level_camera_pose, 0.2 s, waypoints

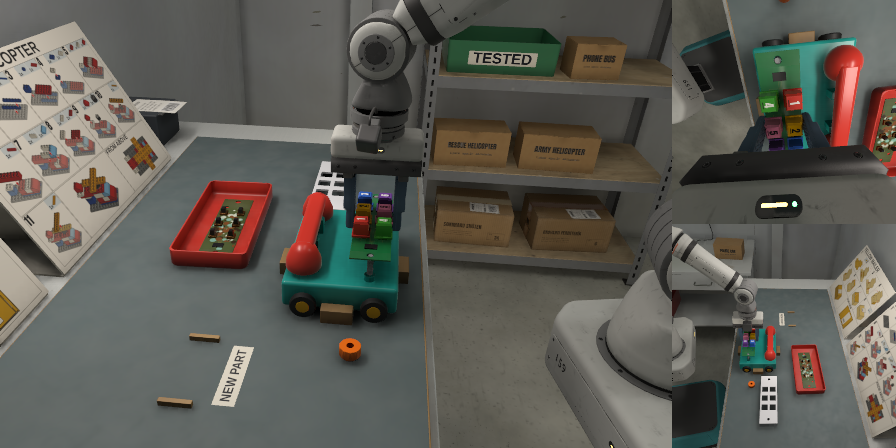R 57 363 657, 1 100 0, -99 1 11, 50. Camera 464, 1 49 87, 100 -2 0
R514591414501600500401501511050

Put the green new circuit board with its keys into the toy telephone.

R514594414501600500401501511042
